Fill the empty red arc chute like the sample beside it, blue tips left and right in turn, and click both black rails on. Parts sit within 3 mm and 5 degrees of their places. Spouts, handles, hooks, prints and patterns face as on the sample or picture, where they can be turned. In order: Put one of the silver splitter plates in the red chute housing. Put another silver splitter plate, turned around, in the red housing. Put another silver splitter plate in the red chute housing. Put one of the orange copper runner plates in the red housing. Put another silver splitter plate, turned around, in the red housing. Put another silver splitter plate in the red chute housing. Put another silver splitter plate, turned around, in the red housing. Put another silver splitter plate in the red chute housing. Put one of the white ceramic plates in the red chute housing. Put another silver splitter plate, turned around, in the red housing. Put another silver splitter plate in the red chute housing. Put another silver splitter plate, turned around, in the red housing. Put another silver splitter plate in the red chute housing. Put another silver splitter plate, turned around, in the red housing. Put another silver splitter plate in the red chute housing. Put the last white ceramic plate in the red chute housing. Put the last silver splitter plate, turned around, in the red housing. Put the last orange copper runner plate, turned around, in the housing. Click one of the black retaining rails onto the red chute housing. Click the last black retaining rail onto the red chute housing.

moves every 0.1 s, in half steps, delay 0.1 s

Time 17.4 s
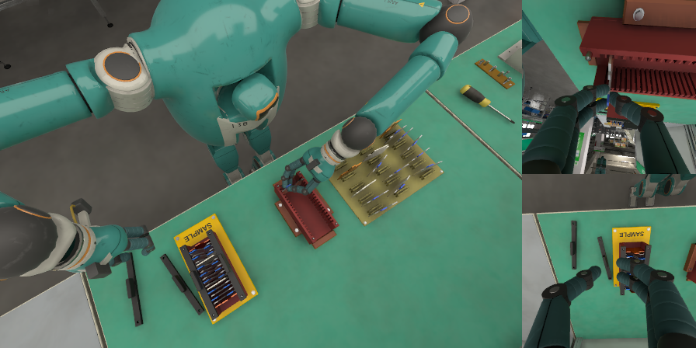C569 R434619254500600500585500553021t500480645i512518647m488518647e369573288 L518661301442577474549508413000t500506645i512493646m488493646e599595370

hold
hold
hold
Lt500488494i500510495m500510495
L500498500t500501500i500501500m500501500
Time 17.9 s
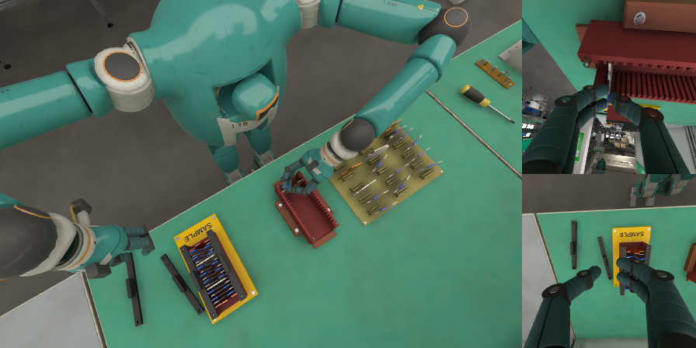C569 R434619254500600500585500552021t500480645i512518647m488518647e369573288 L518662301442577474549508413000t500506645i512493646m488493646e599596370

L500496500t500501500i500499500m500499500
L500494500t500502500i500497500m500497500
L500494500t500503500i500496500m500496500
L500492500t500505500i500495500m500495500
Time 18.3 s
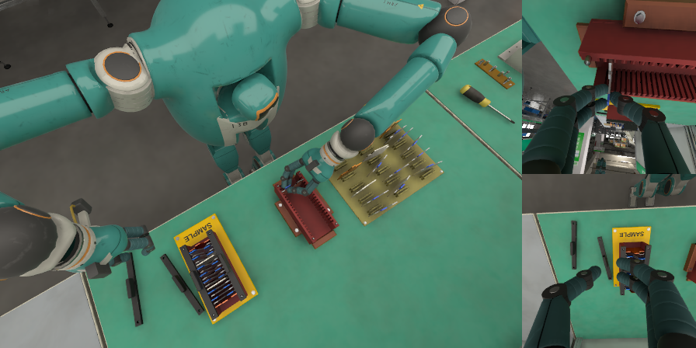C569 R434619254500600500585500553021t500480645i512518647m488518647e369573288 L518661301442577474549508413002t500510645i512490646m488490646e599595370

L500484500t500505500
L500472500t500504500
L500464500
L502462501
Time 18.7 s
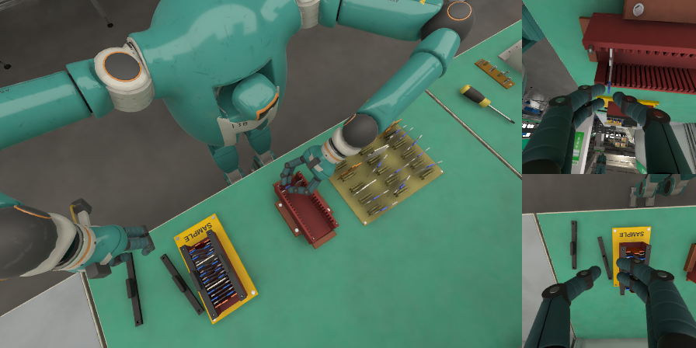C569 R434619254500600500585500553021t500480645i512518647m488518647e369573288 L518655301442577474550508413011t500515645i512487647m488486647e600592371

L508476506
L522494514500498500500
L555500530497496500500e521490560
L587500548497492500500
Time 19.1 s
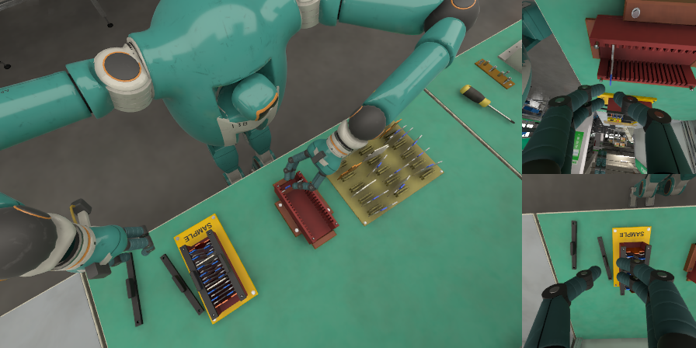C569 R434619254500600500585500552021t500480645i512518647m488518647e369573288 L525652304443577472551507414012t500515645i512486647m488486647e602590378

L604500562498490499500
L612500565498490499500
L605500560497492500500
L590502550499494502500
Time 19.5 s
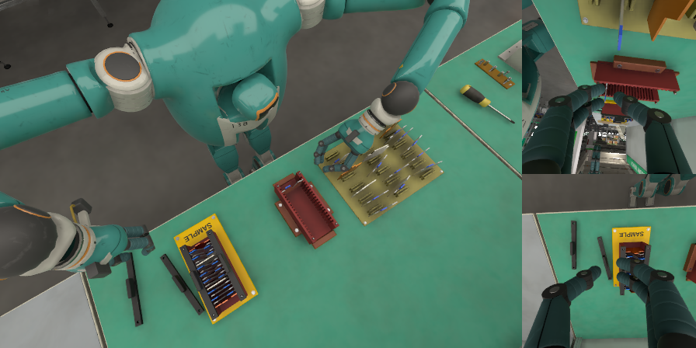C569 R434619255500600500585500553021t500480645i512518647m488518647e368573289 L548652318445577466557505418012t500515645i512486647m488486647e606587405

L558508533500496500500
L529512515
hold
L503502500
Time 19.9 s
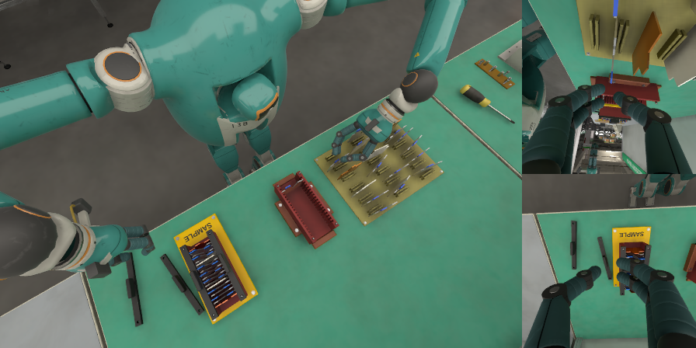C569 R434619254500600500585500552021t500480645i512518647m488518647e369573288 L556653323446576465559505419012t500515645i512486647m488486647e606587412

hold
hold
L500500500500498500500
hold
hold
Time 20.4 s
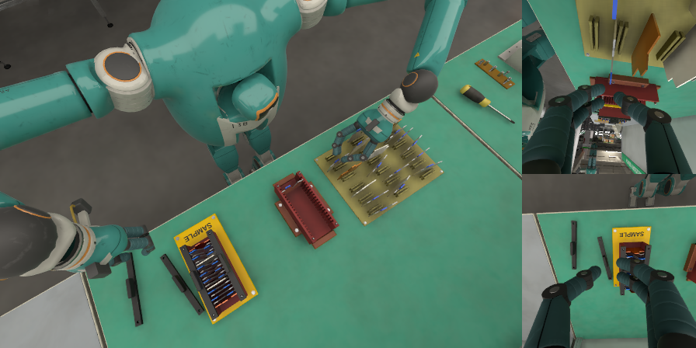C569 R434619254500600500585500553021t500480645i512518647m488518647e369573288 L556653323446577465559505420012t500515645i512486647m488486647e606587413

L500512500
L500522500
L498534499
L498538499
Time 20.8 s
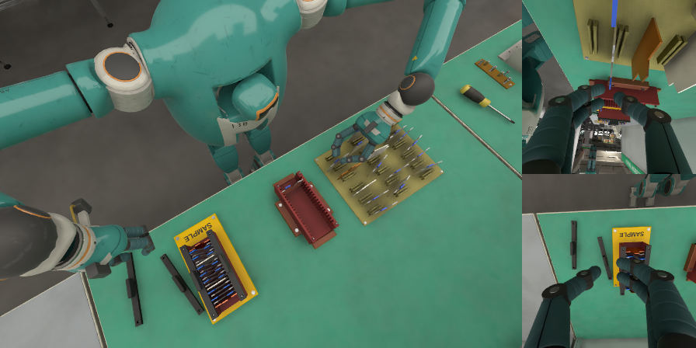C569 R434619254500600500585500553021t500480645i512518647m488518647e369573288 L556658323446577465559505420012t500515645i512486647m488486647e606589412

L500532500
L500518500
L500510500
hold
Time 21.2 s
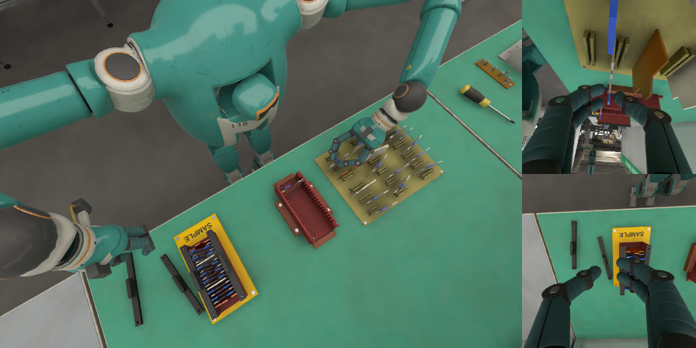C569 R434619254500600500585500553021t500480645i512518647m488518647e369573288 L556663323446577465559505420012t500515645i512486647m488486647e606591411

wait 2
Lt500495500i500505500m500505500
hold
Lt500495500i500505500m500505500
Lt500495500i500505500m500505500
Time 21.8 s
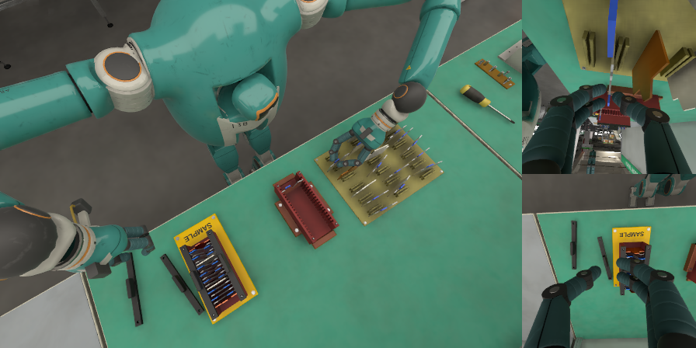C569 R434619254500600500585500552021t500480645i512518647m488518647e369573288 L556663323446577465559505420004t500511646i512490647m488490647e606591410

Lt500495500i500505500m500505500
Lt500496498i500503498m500503498
Lt500487493i500510495m500510495
L500500500t500479487i500516491m500516491
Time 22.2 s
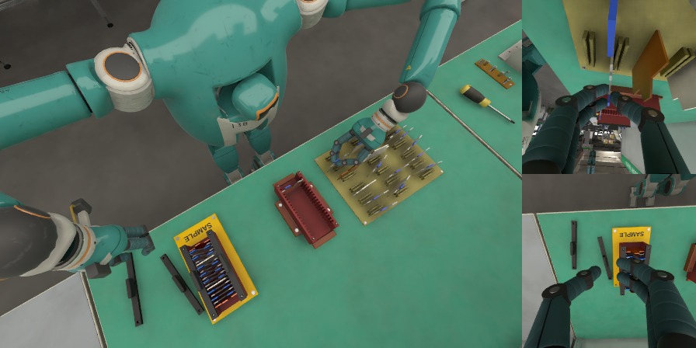C569 R434619254500600500585500552021t500480645i512518647m488518647e369573288 L556663323446577465559505420000t500509646i512493647m488492647e606591411

Lt500477486i500518491m500518491
Li500518491m500518491
L500494500
L500482500
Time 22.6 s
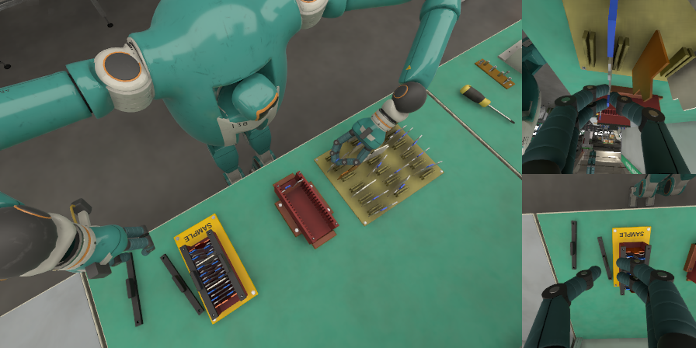C569 R434619254500600500585500553021t500480645i512518647m488518647e369573288 L556663323446577465559505420000t500507644i512493646m488493646e606591411

L500458500
L500426503
L497412500498506493500e493456512
L491420495492518484500e494460498
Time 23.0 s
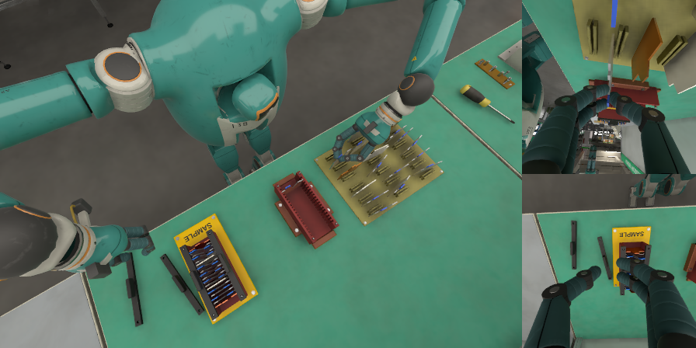C569 R434619254500600500585500553021t500480645i512518647m488518647e368573288 L556651323446577465559504419000t500507644i512493646m488493646e605585413

L483446489486538469500
L474474485480562451500
L466492478479580440500
L464496474481590437500
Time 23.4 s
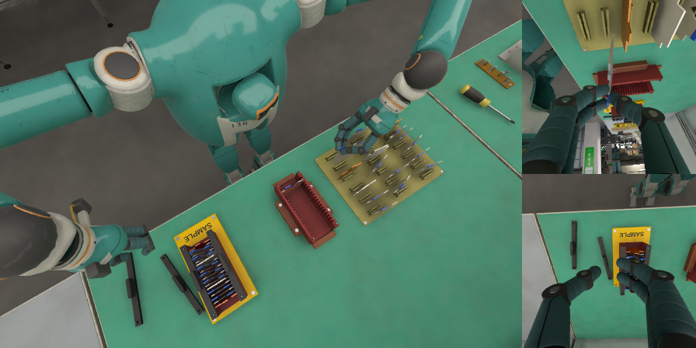C569 R434619254500600500585500553021t500480645i512518647m488518647e369573288 L552641321459587473525482405000t500507644i512493646m488493646e605581402

L463498476487596439500e484482388
L464500477494598442500e472476384
L464500477501598447500e462480384
L463498476508602451500e450482382
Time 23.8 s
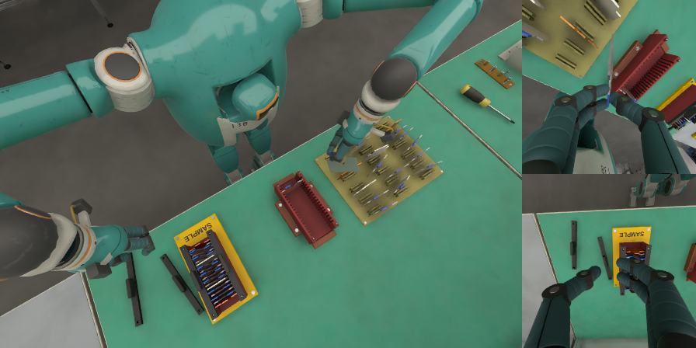C569 R434619254500600500585500552021t500480645i512518647m488518647e369573288 L545641315486598487446481418000t500507644i512493646m488493646e599577377

L463500476517604455500e438482385
L463500476525602459500e428482390
L463500476532602462500e419488396
L463502476540602465500e413496404
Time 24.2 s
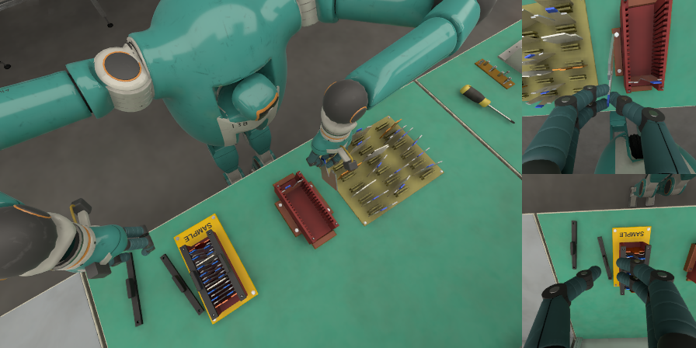C569 R434619254500600500585500552021t500480645i512518647m488518647e369574288 L537641310515599502403515481000t500507644i512493646m488493646e584574352

L463500476546602470500e404492415
L462504478553598475500e388464429
L465504480557590479500e378450442
L469500481556576483500e384460457
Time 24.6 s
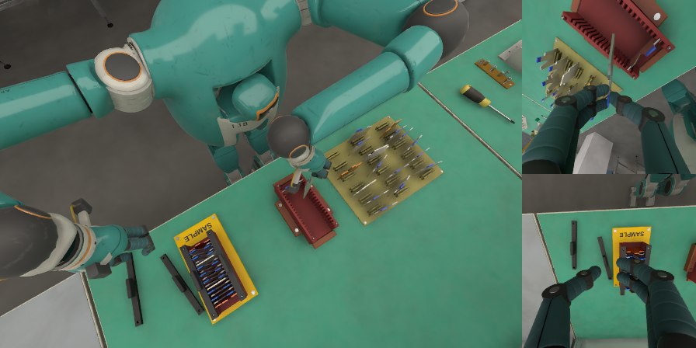C569 R434619254500600500585500553021t500480645i512518647m488518647e369573288 L530641305542589517423525559000t500507644i512493646m488493646e560567336

L477504487544554489500e411478471
L488500493525532494500e444484487
L497500498511514499500e477492497
hold
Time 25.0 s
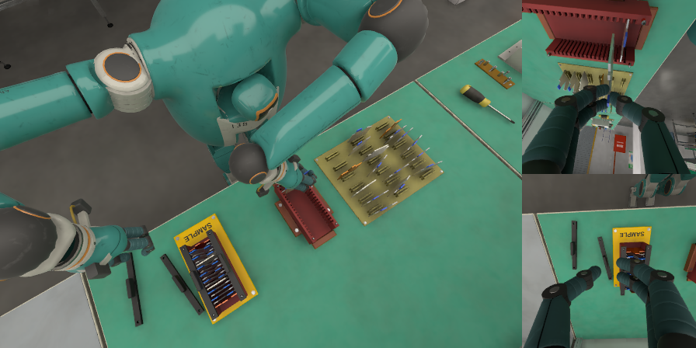C569 R434619254500600500585500553021t500480645i512518647m488518647e368573289 L526641303556580523451509586000t500507644i512493646m488493646e546564332

L500502500
hold
hold
hold
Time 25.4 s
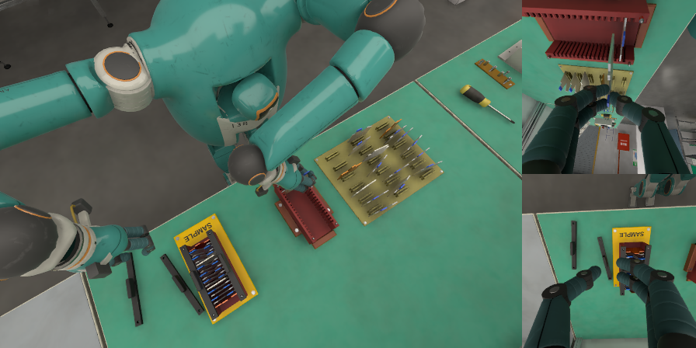C569 R434619254500600500585500553021t500480645i512518647m488518647e369573288 L526641303556580523451509587000t500507644i512493646m488493646e547564332

Lt500479488i500519490
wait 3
L497504500502502501500
L496510502504502501500
L496518502
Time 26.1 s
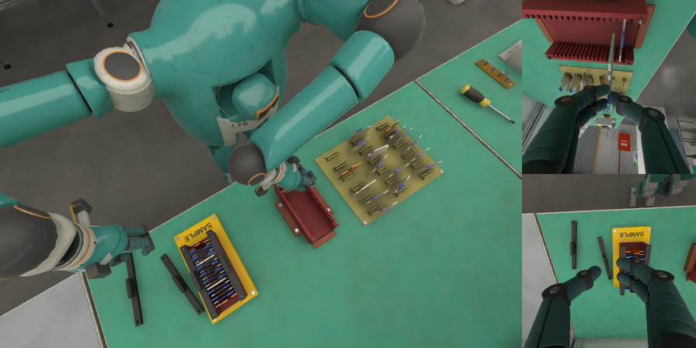C569 R434619254500600500585500553021t500480645i512518647m488518647e369573288 L525642303555580524452507587000t500507644i512493646m488493646e546565331

L499526502
L500528500
L500526500
L500518500
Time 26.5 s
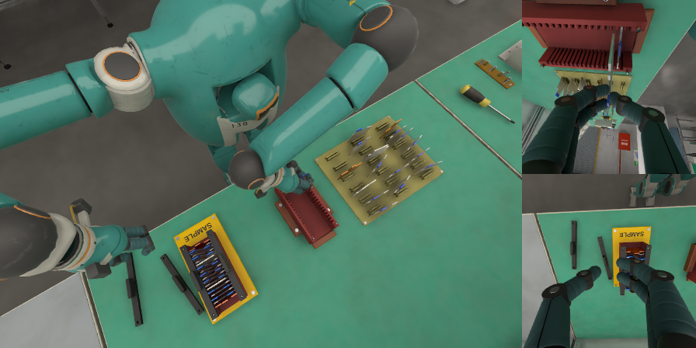C569 R434619254500600500585500553021t500480645i512518647m488518647e369573288 L525648303555580524452507587000t500507644i512493646m488493646e546568330

L500512500
L500510500
L500510500501500498500
L498514499502500497500
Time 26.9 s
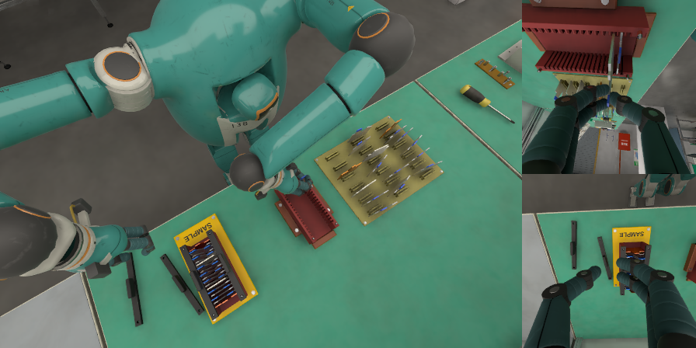C569 R434619254500600500585500553021t500480645i512518647m488518647e368573288 L525650303556579525452507587000t500507644i512493646m488493646e545570329

L495520496501500496500
L497526498501500496500
L498528499
L500528500
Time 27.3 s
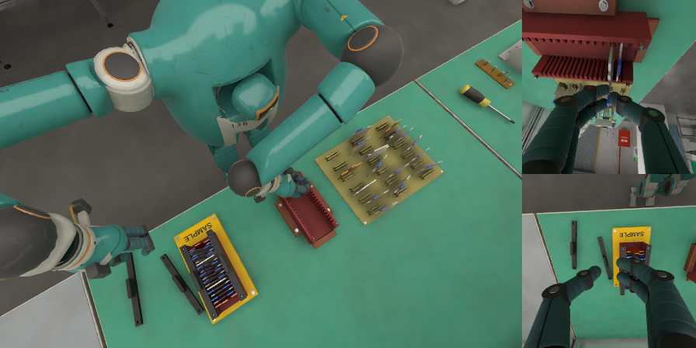C569 R434619254500600500585500552021t500480645i512518647m488518647e369573288 L525656303558577526452507587000t500507644i512493646m488493646e543574327

L500524500
L498516499
L498510499
L500504500
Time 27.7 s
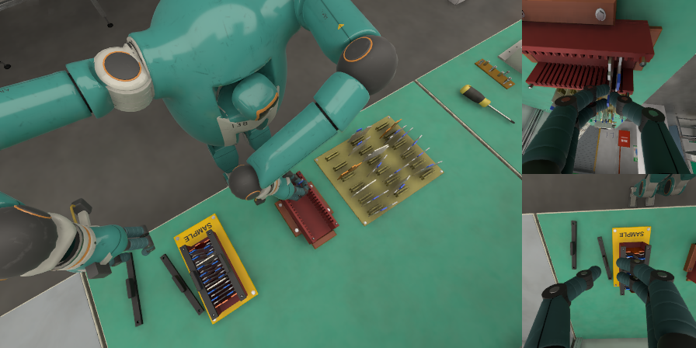C569 R434619254500600500585500553021t500480645i512518647m488518647e369573288 L525660303558577526452507587000t500507644i512493646m488493646e542577327

hold
hold
L500498500t500489495i500510496m500509496
L500496500t500499500i500501500m500501500
L500496500t500501500i500499500m500499500
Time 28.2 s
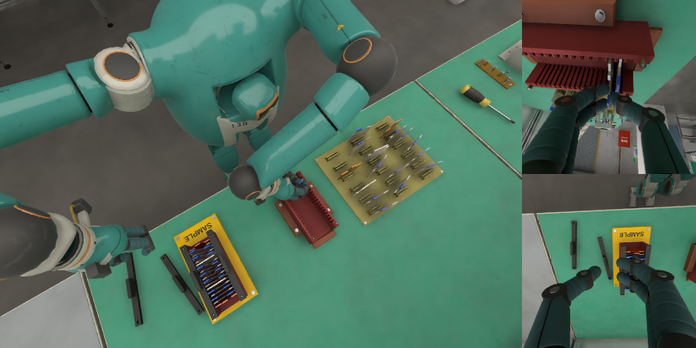C569 R434619254500600500585500553021t500480645i512518647m488518647e369573288 L525660303558577526452507587000t500507645i512493646m488493646e542577327

L500496500t500503500i500497500m500497500
L500496500t500503499i500496499m500496499
L500492500t500503499
L500482500t500503500i500497500m500497500
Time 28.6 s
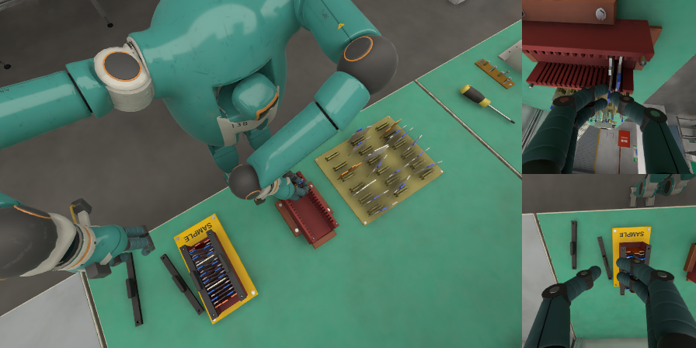C569 R434619254500600500585500553021t500480645i512518647m488518647e369573288 L525659303558577526452507587004t500511645i512490646m488490646e543576327

L500472500t500503501i500497501m500497501
L503462500497496500500
L508458499493490502500t500502501
L525472494477472507500i500499500e538464522
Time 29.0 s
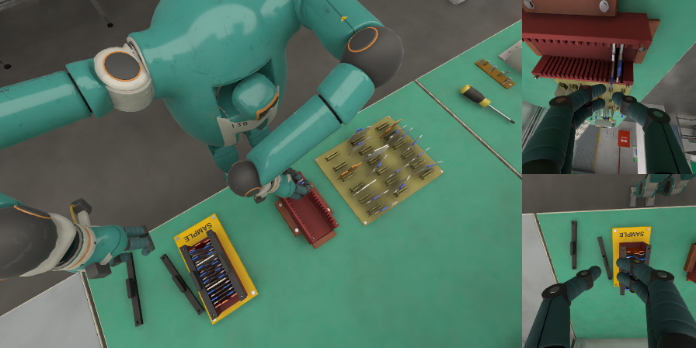C569 R434619254500600500585500553021t500480645i512518647m488518647e368573288 L525652303557578525450509586009t500514645i512487647m488487646e545571329

L543488488457448512500e565464533
L561496484446426516500t500501500
L570500482443412521500
L573498481446404526500
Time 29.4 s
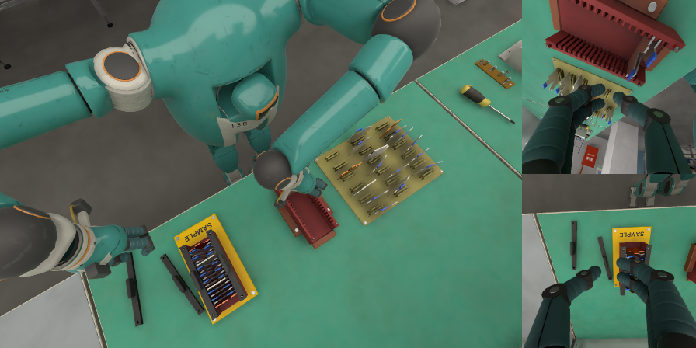C569 R434619254500600500585500552021t500480645i512518647m488518647e368573288 L535650300539590519418525551011t500515646i512486647m488487646e563565339

L573498481452398531500
L570498482463396534500e590504576
L572498480473396537500e579510575
L573498478481396541500e570522570
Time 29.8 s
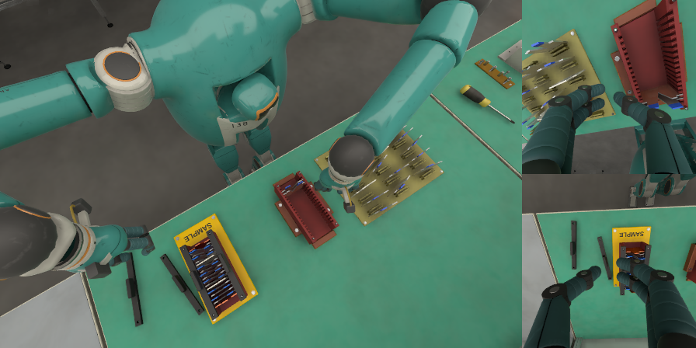C569 R434619255500600500585500553021t500480645i512518647m488518647e369573288 L550650296507600505405508471011t500515646i512486647m488487646e583566355

L574498480488394544500e561530568
L573500481499396547500e550536557
L574502480506398551500e541542548
L573504478515402555500e531548532
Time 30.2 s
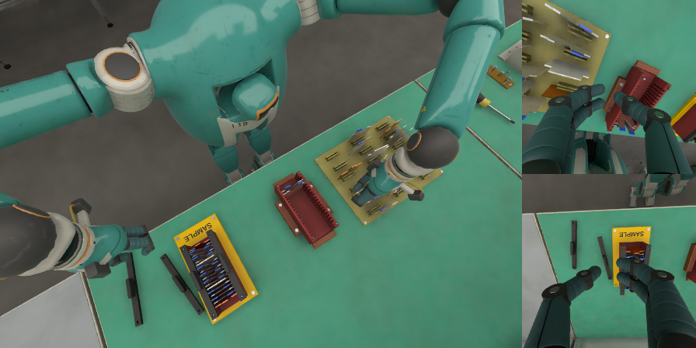C569 R434619255500600500585500553021t500480645i512518647m488518647e369573288 L566650291474596491457480412012t500515646i512486647m488487646e595574368

L573500478521406557500
L568506482528416555500
L555514485527432549500
L537518488518456535500
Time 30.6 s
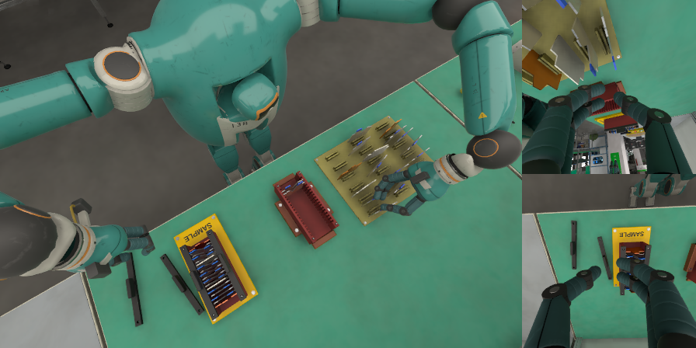C569 R434619255500600500585500553021t500480645i512518647m488518647e369573288 L581650287447582479529494405012t500515646i512486647m488487646e598585370

L518520494509478517500
L504514498503492505500
L500506500
hold
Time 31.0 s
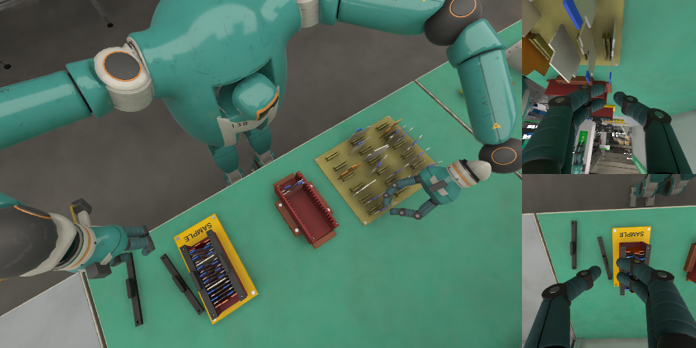C569 R434619254500600500585500553021t500480645i512518647m488518647e368573288 L585654286441576475544505410012t500515646i512486647m488487646e598588369

hold
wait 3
L500510500
L499522502
L499534502
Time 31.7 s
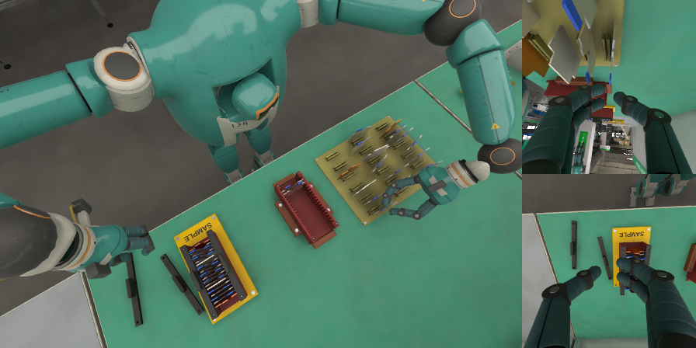C569 R434619254500600500585500553021t500480645i512518647m488518647e369573288 L584655286441577475544505410012t500515646i512486647m488487646e598590369

L500536500
L500530500
L500520500
hold
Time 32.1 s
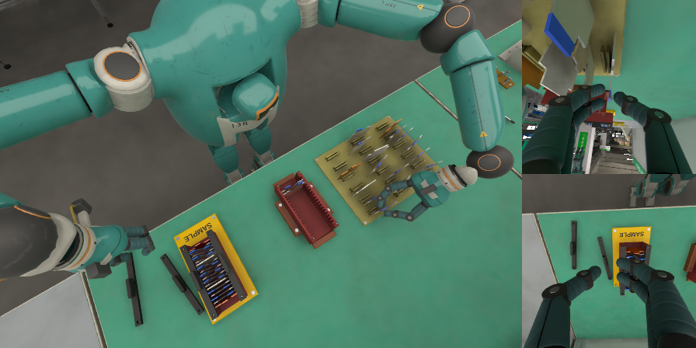C569 R434619254500600500585500553021t500480645i512518647m488518647e369573288 L584662286441577475544505410012t500515646i512486647m488487646e598593368

hold
L500500500
hold
Lt500496500i500504500m500504500
Lt500495500i500505500m500505500
Lt500495500
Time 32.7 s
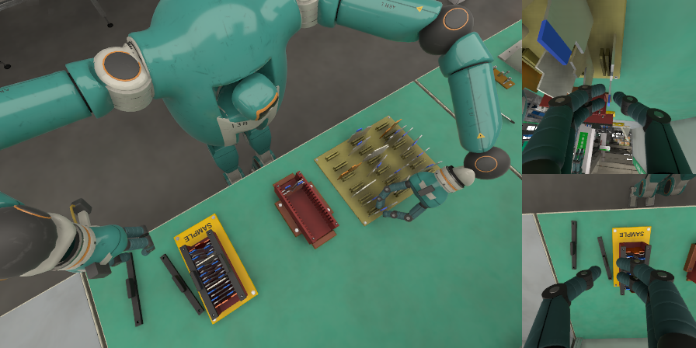C569 R434619254500600500585500552021t500480645i512518647m488518647e369573288 L584663286441577475544505410007t500513646i512489647m488489647e598593368

Lt500495500i500505500m500505500
Lt500495500i500505500m500505500
Lt500497500i500502500m500502500
Lt500491496i500506497m500506497
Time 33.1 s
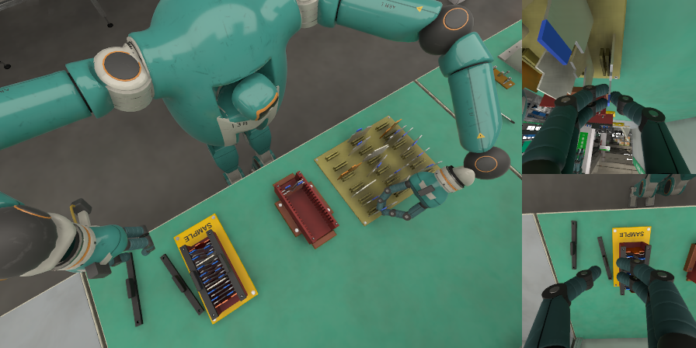C569 R434619254500600500585500553021t500480645i512518647m488518647e369573288 L584663286441577475544505410000t500509646i512492647m488492647e598593368

Lt500482490i500513493m500513493
Lt500476485i500518490m500519490
hold
L500498500t500477486i500519490m500519490
L500488500
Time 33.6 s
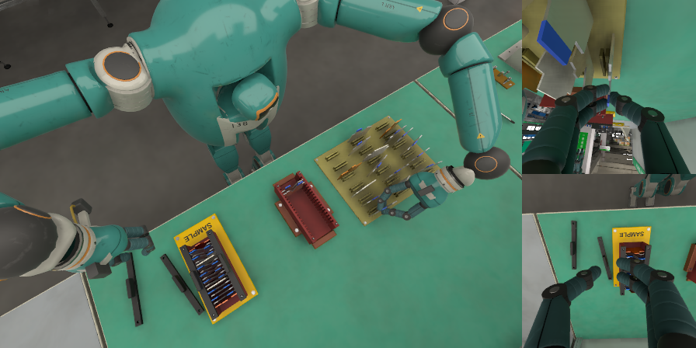C569 R434619254500600500585500553021t500480645i512518647m488518647e369573288 L584663286441577475544505410000t500507645i512493646m488493646e598593368

L500472500
L499440502
L493414502
L469414507e501440518
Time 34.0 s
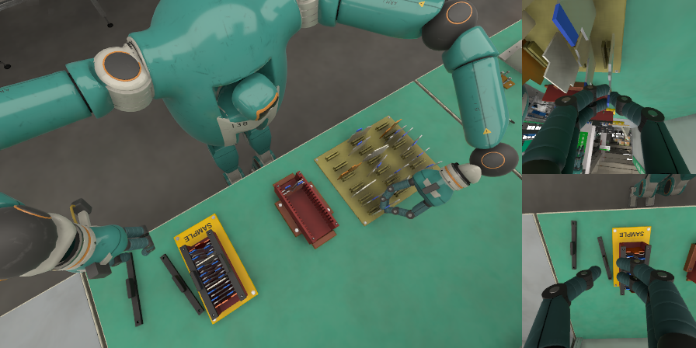C569 R434619254500600500585500553021t500480645i512518647m488518647e368573288 L584654286441577475544505410000t500507645i512493646m488493646e599587371

L439432513503500500500e500440523
L404460519504498498500
L380486523504498498500
L369496524504498498500
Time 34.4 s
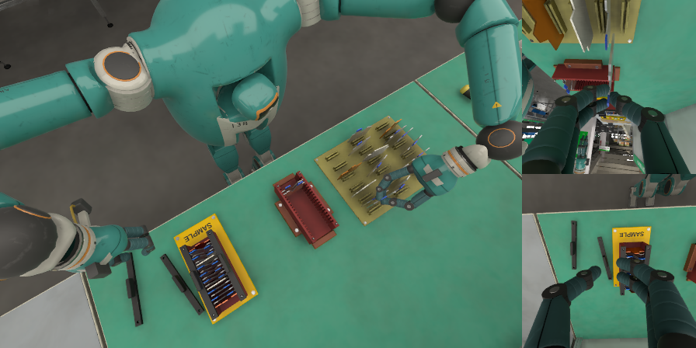C569 R434619254500600500585500553021t500480645i512518647m488518647e369573288 L568641289442578476545506411000t500507645i512493646m488493646e599576376

L368498526504496498500
L365500526503496500500
L368500526503498500500
L382500524504498498500e466456463
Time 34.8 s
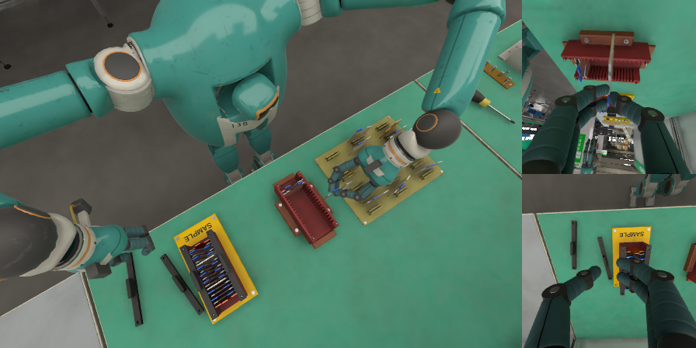C569 R434619254500600500585500552021t500480645i512518647m488518647e369573288 L539641294444579476547507412000t500507645i512493646m488493646e595568373

L404500519504498498500e464456464
L439500513503498500500
L475500506
L493500502
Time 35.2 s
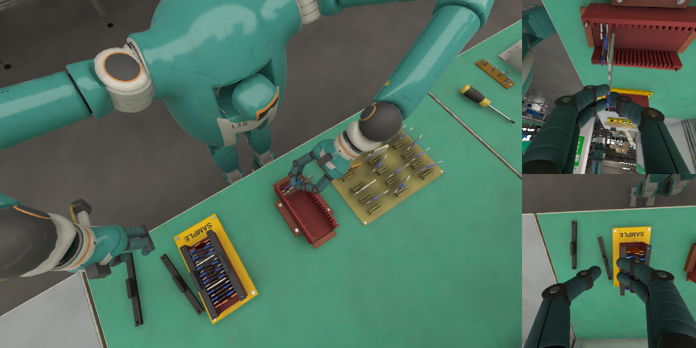C569 R434619254500600500585500552021t500480645i512518647m488518647e369573288 L521641297445580477549508413000t500507645i512493646m488493646e589561367

hold
hold
hold
hold
hold
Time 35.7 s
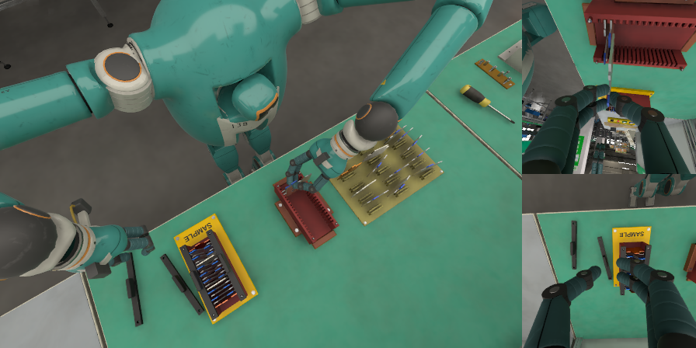C569 R434619254500600500585500552021t500480645i512518647m488518647e369573288 L520641297445580477549508413000t500507645i512493646m488493646e589561367

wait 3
L498504499497500500500
L497510498496498499500
L498520499
L500528500
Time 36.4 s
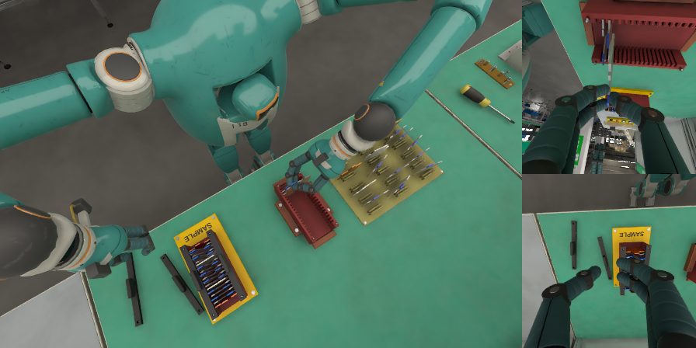C569 R434619254500600500585500553021t500480645i512518647m488518647e369573288 L520643297445580475549506413000t500507645i512493646m488493646e589562366

L500528500
L500522500
L498518499
L498514499
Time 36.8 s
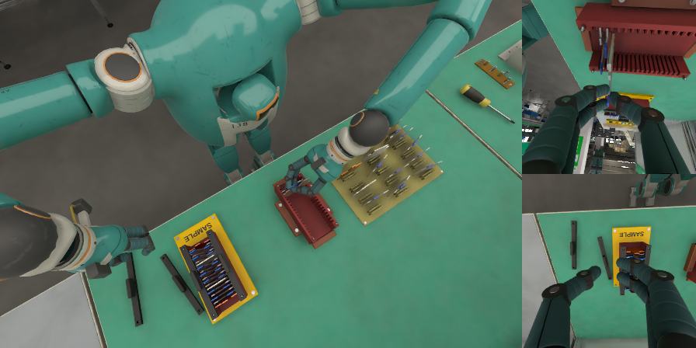C569 R434619254500600500585500553021t500480645i512518647m488518647e369573288 L520649297445580475549506413000t500507645i512493646m488493646e589564364

L500510500499500502500
L502508501
L503512502498500503500
L503516502498500506500
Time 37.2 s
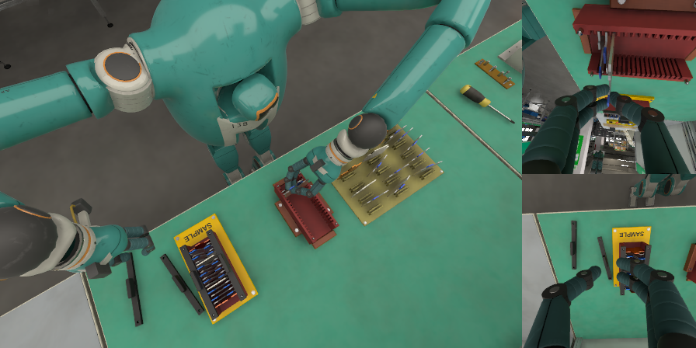C569 R434619254500600500585500553021t500480645i512518647m488518647e369573288 L520651297444579474549506413000t500507645i512493646m488493646e590567364

L502520501
L502522501499500502500
L502520501
L500516500
